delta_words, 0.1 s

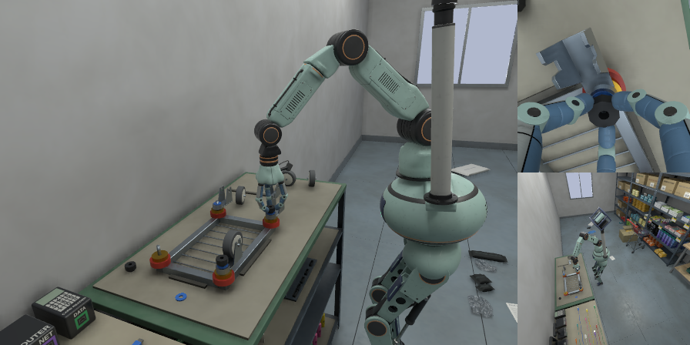R 18 504 1058, 1 100 0, 18 0 -98, 25, tips 0 -20 147, 18 7 146, -18 14 146. Base. Camera 607, -2 34 94, 100 4 0

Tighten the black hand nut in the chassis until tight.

R left 1 up 1 tipaway 0 close 15t500505498i492501497m506494497 B500500500
